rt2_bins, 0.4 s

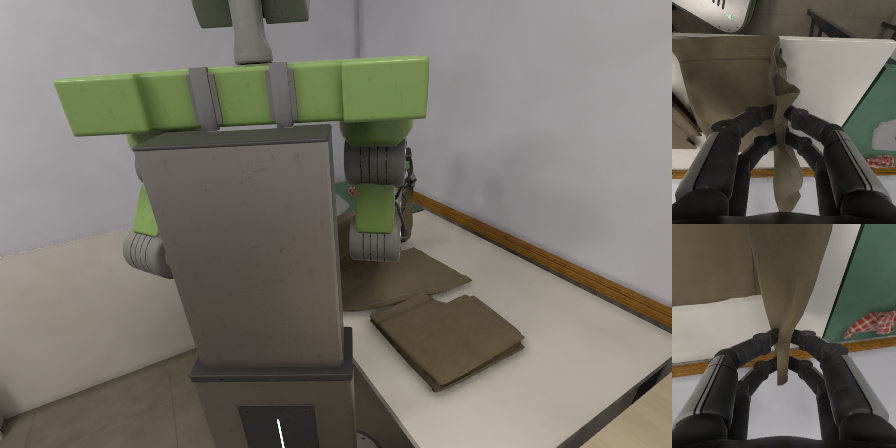R 576 -323 246, 31 -22 -92, 84 52 16, 0, tips 19 -9 146, 18 7 147, -18 7 146, -18 -9 146. L 387 1 163, 22 -32 -92, 86 50 3, 1, tips 19 3 147, 18 -14 147, -18 -9 147, -18 7 147. Base. Camera -581 -155 684, 89 6 -44, 4 -100 -6

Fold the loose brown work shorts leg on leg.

0 113 119 120 135 124 129 255 128 128 128 128 128 128 128 128 128 128 128 128 122 125 118 135 128 125 255 128 128 128 128 128 128 128 128 128 128 128 128 128 128 128
